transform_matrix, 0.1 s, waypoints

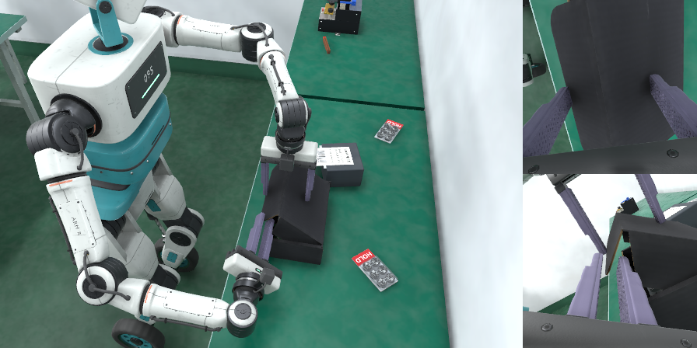R 469 -153 132, -6 100 0, 79 4 -62, 19. L 503 -47 135, 0 0 -100, 100 5 0, 99. Base. Camera 628 -815 1004, -17 67 -72, 97 24 0
right matrix: 0.616 0.786 -0.056 0.469 0.037 0.042 0.998 -0.153 0.787 -0.617 -0.004 0.132; gripper: 0.019
left matrix: -0.052 0.999 -0.003 0.503 0.999 0.052 -0.002 -0.047 -0.002 -0.003 -1.000 0.135; gripper: 0.099
base: 0.000 0.000 0.000

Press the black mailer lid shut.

right matrix: 0.614 0.787 -0.058 0.472 0.033 0.048 0.998 -0.186 0.789 -0.615 0.003 0.133
left matrix: -0.053 0.999 -0.004 0.503 0.999 0.053 -0.002 -0.047 -0.001 -0.004 -1.000 0.134; gripper: 0.098
base: 0.000 0.000 -0.001
